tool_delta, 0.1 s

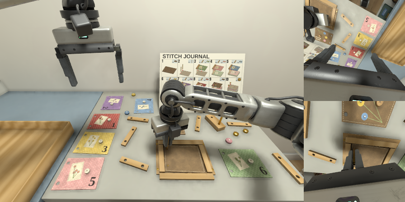R 57 400 303, 0 100 0, 94 0 33, 7. L -144 156 319, 0 100 0, -99 0 -17, 110. Base. Head -10 36. Camera 452, 0 58 81, 100 0 0

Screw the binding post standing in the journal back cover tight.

R500500500500500555493 L500500500 B500500500
